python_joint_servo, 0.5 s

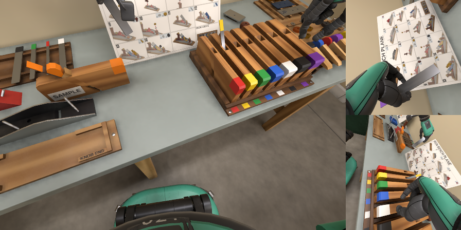R joints 76 83 -47 91 120 -88 -60, 471 -404 969, 1 0 -100, 34 94 0, 8, tips 15 30 125, 16 63 125, 6 44 74, -10 40 66, -22 39 60. L joints 94 32 -70 103 36 -81 3, 639 85 993, 50 51 -70, -70 71 1, 12, tips 16 -28 125, 16 -65 125, 6 -44 66, -10 -42 59, -22 -40 53. Torso joints 170. Base. Camera 168 -15 1194, 47 -9 -88, -14 -99 3
right.servo_j([1.334, 1.456, -0.827, 1.590, 2.089, -1.535, -1.040])
right.gripper.move(0.008)
right.move_thumb(0.015, 0.030, 0.125)
right.move_index(0.016, 0.063, 0.125)
right.move_middle(0.006, 0.044, 0.074)
right.move_ring(-0.010, 0.040, 0.066)
right.move_little(-0.022, 0.039, 0.060)
left.servo_j([1.635, 0.567, -1.219, 1.801, 0.622, -1.420, 0.059])
left.gripper.move(0.012)
left.move_thumb(0.016, -0.028, 0.125)
left.move_index(0.016, -0.065, 0.125)
left.move_middle(0.006, -0.044, 0.066)
left.move_ring(-0.010, -0.042, 0.059)
left.move_little(-0.022, -0.040, 0.053)
torso.move(0.170)
base.move(0.000, 0.000, 0.000)

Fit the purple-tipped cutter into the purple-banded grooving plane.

right.servo_j([1.329, 1.460, -0.829, 1.579, 2.095, -1.535, -1.055])
right.move_index(0.015, 0.063, 0.125)
right.move_little(-0.022, 0.039, 0.059)
left.servo_j([1.639, 0.554, -1.222, 1.794, 0.619, -1.427, 0.061])
left.gripper.move(0.000)
left.move_thumb(0.015, -0.034, 0.123)
left.move_index(0.016, -0.059, 0.124)
left.move_ring(-0.011, -0.042, 0.059)
left.move_little(-0.021, -0.040, 0.053)
base.move(0.000, -0.026, -0.071)
